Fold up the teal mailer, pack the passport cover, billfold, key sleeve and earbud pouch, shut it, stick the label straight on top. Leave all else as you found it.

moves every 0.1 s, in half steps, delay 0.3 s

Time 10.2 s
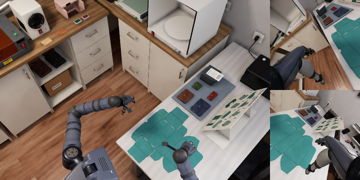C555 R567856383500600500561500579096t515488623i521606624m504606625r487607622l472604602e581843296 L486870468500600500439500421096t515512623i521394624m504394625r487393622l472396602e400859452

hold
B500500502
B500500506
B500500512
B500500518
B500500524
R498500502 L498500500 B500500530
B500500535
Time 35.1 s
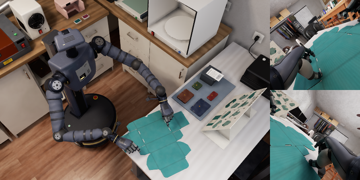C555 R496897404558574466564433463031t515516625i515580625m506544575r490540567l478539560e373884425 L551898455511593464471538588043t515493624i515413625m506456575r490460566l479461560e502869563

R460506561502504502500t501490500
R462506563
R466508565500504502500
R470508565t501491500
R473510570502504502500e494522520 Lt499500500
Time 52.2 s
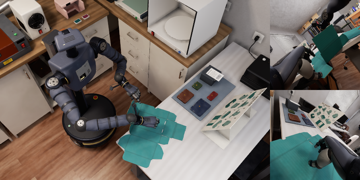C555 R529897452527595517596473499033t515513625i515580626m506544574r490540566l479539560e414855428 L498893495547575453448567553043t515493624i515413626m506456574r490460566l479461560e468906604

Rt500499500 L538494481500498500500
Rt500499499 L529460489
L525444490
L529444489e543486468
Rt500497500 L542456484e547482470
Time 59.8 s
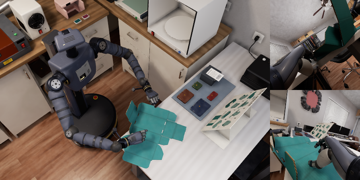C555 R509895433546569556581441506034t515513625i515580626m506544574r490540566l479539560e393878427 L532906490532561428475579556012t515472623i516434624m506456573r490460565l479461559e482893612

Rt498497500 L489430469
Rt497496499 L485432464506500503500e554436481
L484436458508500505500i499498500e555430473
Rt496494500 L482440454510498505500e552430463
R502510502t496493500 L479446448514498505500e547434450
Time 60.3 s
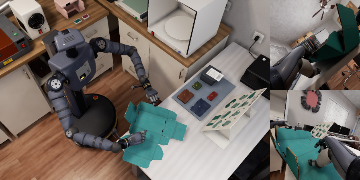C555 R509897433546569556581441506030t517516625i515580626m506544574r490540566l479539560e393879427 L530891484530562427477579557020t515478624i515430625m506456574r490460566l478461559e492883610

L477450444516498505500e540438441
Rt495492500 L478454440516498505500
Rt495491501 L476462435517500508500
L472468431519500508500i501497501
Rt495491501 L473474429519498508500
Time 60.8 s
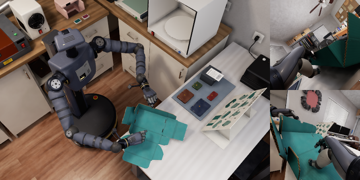C555 R509897433546569556581441506030t517517624i515580626m506544574r490540566l479539560e394879427 L525875472528571435472571565020t515478624i514430625m506457574r490460566l478461559e505865599

Rt495491500 L475478427521498510500
Rt495490500 L475486425525498512500e499444401
L475492427527496513500e491442401
L481500444531498513500
Rt495490499 L490504461533498513500
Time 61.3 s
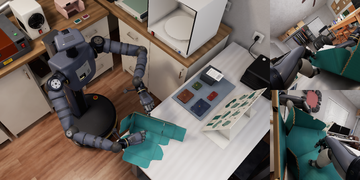C555 R509897433546569556581441506032t516515625i515580626m506544574r490540566l479539560e394879427 L518867454523583449466556576020t515478624i515428626m506457574r490460566l478461559e510851576

Rt495489499 L496506476533498515500
L498510482533500517500i500501499
L500512484535500515500
Rt496489500 L499512486533500515500i500502499
L499512492521500510500i500503500
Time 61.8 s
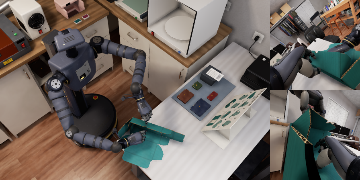C555 R509897434546569556581441506032t515515624i515580626m506544574r490540566l479539560e394879427 L513867442512596475459527587021t515478624i515426626m506457574r490460566l478461559e506837554

hold
Li500504500
Rt496488500
Li501505500
Rt496488499 L500508500502490500500i501505500
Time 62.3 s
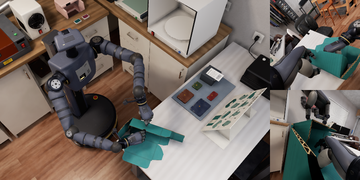C555 R509897434546568556580441506033t515514624i515580626m506544574r490540566l479539560e394879427 L512868440502600497457504590022t515478624i514426625m506457574r490460566l478461559e501833543

L500506504502478502500i501505500
L499508506502474502500i501505500
L502508504502476500500
Rt496488500 L500516504498484498500
L500522502492494495500
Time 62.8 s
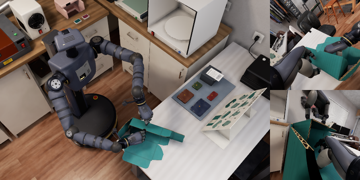C555 R509897434546568556580441506033t515514624i515580626m506544574r490540566l479539560e394879428 L512868440502600497448503585020t515478624i515429625m506457574r490460566l478461559e501832543

Rt496487500 L500520502494500495500e508504517
Li500502500
Li500502500
hold
R498508496502500500500
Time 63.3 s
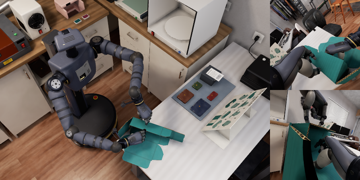C555 R509897434546568556580441506034t515513624i515580626m506544574r490540566l479539560e394879427 L512869441505600493441509580019t515477624i515430626m506457574r490460566l478461559e502832544

R495498486514510501500 Lt500501501i501501500
R491486471524518500500
R482484454528522499500
R479486444530524499500t500502500 Li500501499
R476490437530524499500t503509501
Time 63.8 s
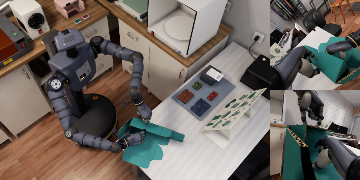C555 R508895432549565559581441497040t513507625i515580626m506544574r490540566l479539560e393880427 L512869441505600493441508580019t515477624i515430626m506457574r490460566l478461559e501831544

R474492435530524499500t504511501e464506497 Lt499502500
R472494433530524499500t503508500e466504495
R470494433530524499500e468506497 Li500501500
R468496439528524499500e464510499
R463494446528524497500e456510500 Lt499502500
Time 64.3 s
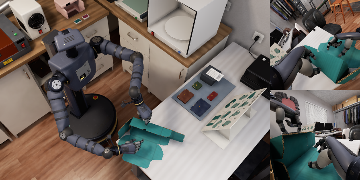C555 R502891416564547562575446463036t514510625i515580626m506544574r490540566l479539560e383883426 L512869441505600494441508580019t515477625i515429625m506457574r490460566l478461559e501831544

R453498469530524497500e437518504
R443500491530524499500e420524513 Li500500501
R433498508530524499500e408522515
R426498517530522499500e402514519
R424500523530522499500
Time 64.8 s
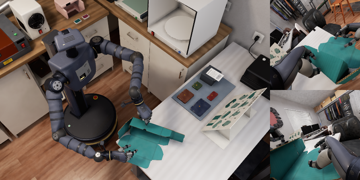C555 R491889403578528556563459434034t515513624i515580626m506544574r490540566l479539560e371886426 L512869441505600494441508580019t515478624i515429625m506457574r490460566l478461559e501831544

R423498525528522497500
R425500527528522497500
R425500527530522499500 Lt500499500
R425500529530522499500 Lt501499500
R433500532528522499500e429480527
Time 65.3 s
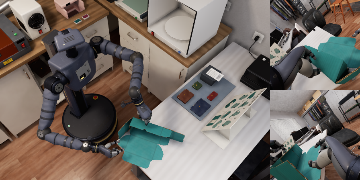C555 R471888407589513543545480413034t515513624i515580626m506544574r490540566l479539560e344888431 L512869441505600494441508580021t514479624i515429626m506457574r490460566l478461559e501831544

R469500547516514498500e464490515 Lt501499500
R510498567e502506504 L504510500t501499500i499500500
R529498575e520518500 Lt501499500
R533496577e528522501
R531498577e532528505 Lt501498500
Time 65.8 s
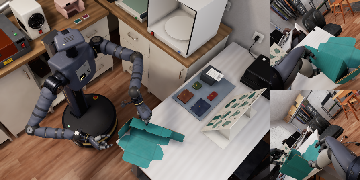C555 R456887418596504528528500404034t515513624i515580626m506544574r490540566l479539560e325883437 L512869441505600494441508580021t514478624i515428626m506457574r490460566l478461559e502831544

R527498571e531530509
R518498544e519520508
Lt502498500
Lt502497500
R500502498
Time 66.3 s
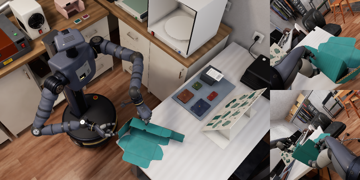C555 R463886438596504528528500404034t515513624i515580626m506544574r490540566l479539560e332890438 L512869441505600494441508581021t514479625i515429626m506457574r490460566l478461559e501831544

hold
R502502498502500500500
R511502493 Lt502497499
R524500482 Li500500499
R533498473
R537500471502498500500
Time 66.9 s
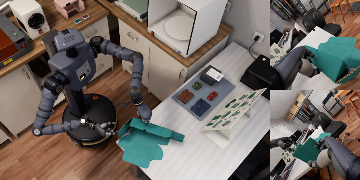C555 R464886438596504529529500404034t515513624i515580626m506544574r490540566l479539560e333890438 L512869441505600494441508581021t515478625i515428626m506457574r490460566l478461559e501831544

R538500475
R538500475502496500500 Lt501491498i501508499m500500499r500500499l501500499
R538500481502494500500 Lt501483496i502516497m500500497r500500497l501500497
R539500488500492500500e534488477 Lt502476494i503522495
R543502494500492500500e539482473 Lt503482495i503517495m500500497r500500497
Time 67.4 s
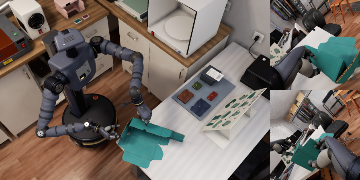C555 R472885432596503529529501404034t515513624i515580626m506544574r490540566l479539560e341891435 L512869441505600494441508581021t515478624i515428625m506457574r490460566l478461559e501831544

R543500496500492500500e539482473 Lt502496499i501504499m500500497r500500497l501500498
R540500502500488502500e536480475 Lt499519505i497480505m500500502r500500502l500500502
R535500507500480502500e530476475 Li496476506m500501503r500499503l500500502
R531502515500474500500e526474476 Lt499518504i496473506
R526502523502470500500e522476480 Lt499507501i497478503m500500502r500500502l500500502
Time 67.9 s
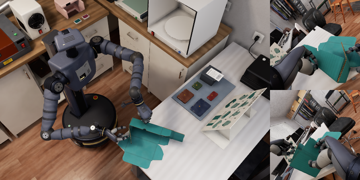C555 R483885430593502536536502407033t515513624i515579626m506544574r490540566l479539560e351888429 L512870441505600494441508580000t516459620i518446620m506457570r490460562l479461556e502831544

R516502520502476502500i500497499e515482485 Lt500502500i498484501
R507502511500488502500i500496499e507490493
R502502504500496500500i500495499e502496498 Li500495500m500499501
Ri500495500 L500508498500500502500i501500500
Ri501494500 Li502502500
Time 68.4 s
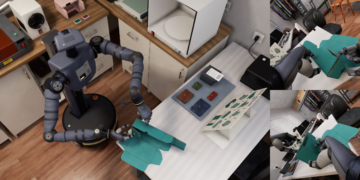C555 R490885434583503555555502417036t515513624i515584625m506544574r490540566l479539560e357882424 L512869441505600494441508580025t515479624i513421626m506457573r491460566l479461559e502831544

Li502504500
R506502501500508500500i501494500 L502508500t500499500i502506500
R512500501500522500500 L504508504504500504500i503508500
R514498501498532500500i500496501e522500498 Li503509500
R516498501498536502500 L502510502i502511500
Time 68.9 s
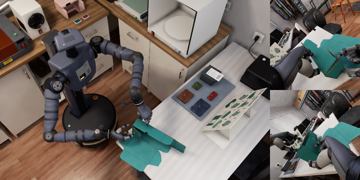C555 R490885435582503557556502418035t515513624i515582625m506544574r490540566l479539560e358882423 L512870441505600494441508580026t515479624i513419626m506456574r491460566l479461560e502831544

R518498502498524502500i500500501 Li502513499
R520500504498504502500i500501500 Li502514499
R514500501498494502500i500502500 L498512502i502513498
Ri500502500 Li502512498
R504500500i500502500
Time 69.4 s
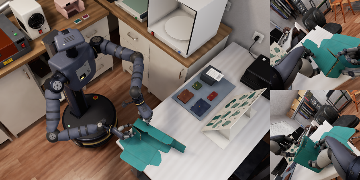C555 R494885434594504535535502406032t515513624i515577626m506544574r490540566l479539560e363883424 L513869442504600494440507580024t515478624i514422626m506456574r491460566l479461560e502831544

Ri500502500
Ri500502500
Ri500502500 L498510500502508502500i501505500
Ri500502500 L496512498504518502500
L494512497504526502500i500503500
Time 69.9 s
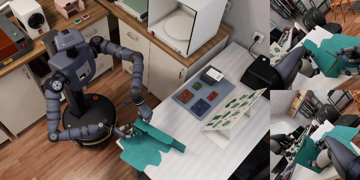C555 R495885434593505538538501407033t515513624i515579625m506544574r490540566l479539560e365882423 L513869442504600495440507580019t515478624i516431625m507456574r491460566l479461560e502831545

L494512497504528502500i500501500
L494512497504528502500i500500501
L492514497504528502500i501499501
L492514497504522502500i501498501
L494512497502512502500i501498500
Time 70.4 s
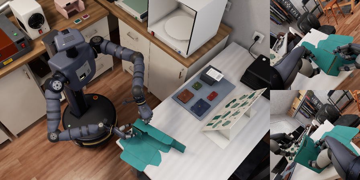C555 R495885435592505538538501407034t515513624i515581625m506544574r490540566l479539560e365882423 L512869441503600496454505589018t515478624i515434625m507456574r491460566l479461560e502832545

Li501497500
Ri501499500 Li501496501
Li501495501
hold
Ri500498501 L498514500496504500500i500494501
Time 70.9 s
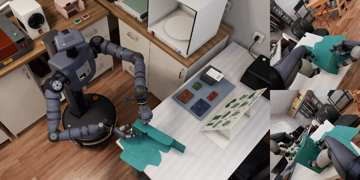C555 R495885434593505538538501407034t515513624i515581625m506544574r490540566l479539560e365882423 L511869441501600497468503595018t515478624i515433625m507456574r491460566l479461560e502834545

L500516502486508497500
L500516504480512496500i500493501
L501516506478514496500
L502514504478512496500i500493501
Ri501498499 L502514504478512494500
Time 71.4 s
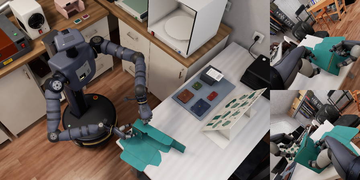C555 R495885434593505538538501407034t515513624i515581626m506544574r490540566l479539560e365882423 L511870441503599490472511595019t515478624i516432625m507456574r491460566l479461560e504835548

L504512504482510494500
Li499497501
hold
L500506498i499499501
Li499500500
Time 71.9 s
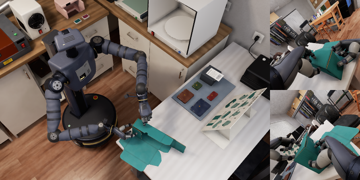C555 R495885434593505537537501407034t515513624i515580625m506544574r490540566l479539560e365882423 L512871442506596471483529594021t515477624i516426626m507456574r491460566l479461560e507843558

hold
R504502502500496500500t500505500i500499500 Li500501500
R509504507502488500500i500500501 Li500501500
R511504509502484500500 Li500502500
R509502509502484500500t500504500
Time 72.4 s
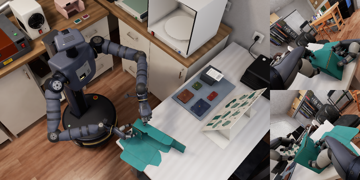C555 R495885434592505538538501407034t515513624i515580625m506544574r490540566l479539560e365882423 L511871442506596471483529594021t515478624i514426626m507456574r491460566l479461560e507843558

R508502505500484500500t500504500
R506502503500482500500i500500499 Li501503499
R504500504502482500500t500504500
R504500504502484500500e501492494 Li501504499
R504500504500484500500t500504500
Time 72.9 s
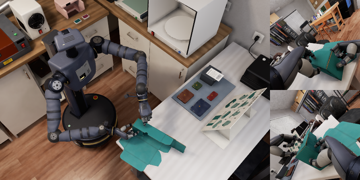C555 R497885437586504551551502414027t515520624i515581626m506544574r490540566l479539560e365881423 L511871442506596471483529594021t515478624i514427626m507456574r491460566l479461560e507843558

R502500504500486500500t500503500 Li501504500
R502500504500488500500t500504500 Li501504500
R504502504500488500500
R504502504500488500500t500503500i500499501
R502502504502488500500t500503500 Li501504500
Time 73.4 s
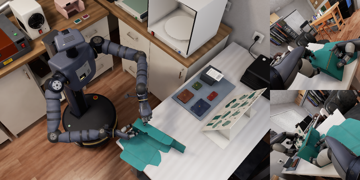C555 R497885438578503562562502422023t516525624i515582625m506544574r490540566l479539560e365880422 L512871442506596471482529594021t515478624i515428625m507456574r491460566l479461560e507843558

R502500504502488500500t500503500
R502502504500488500500t499503500i500499500e505508507
R502502504500488500500t499503500i500501500
R502502504502490500500t499503500 Li501504499
R502500502500492500500t500503500
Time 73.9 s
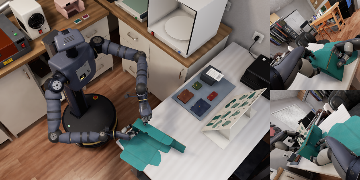C555 R497885438571503570570503429019t516529624i515582626m506544574r490540566l479539560e366881422 L512871442506596471482530594021t515478624i515428626m507456574r491460566l479461560e507843558

R502500502500494500500t500503500 Lt501500500
R502500502500496500500t500504500
R502500502500496500500t500500499i500499500
R502500502500494500500t500506498i500492500m500500499r500500499l500500499
R502500502500494500500m500500498r500500498l500500498
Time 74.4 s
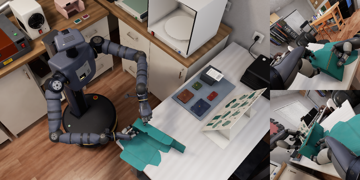C555 R496885439566503575575503434016t515533625i515584625m506544574r490540566l479539560e367883424 L512871442506596471482530594021t515478624i515429625m507456574r491460566l479461560e507843558

Rm500500497r500500497 Lt501499500
R502500502500496500500l500500498
Rt501505499i501494500 Lt500499500
Rm500500499r500501499
Li500505500
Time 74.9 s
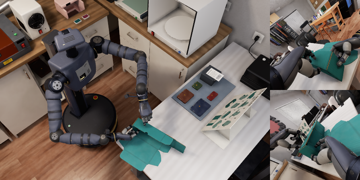C555 R496885439563503578578503437013t515535624i515581626m506544572r490540564l479539558e368883424 L512871442506596471482530594021t515478624i515428625m507456574r491460566l479461560e507843558

Rt501506498i501492499
R500500502500504500500
R500500502500514500500t501508498i500490499m500500499r500500499l501500499 Lt501498500
R498500502500520500500t501509498i500490499
R498500502500522500500t501511497i500489499m500500498 Li501504500
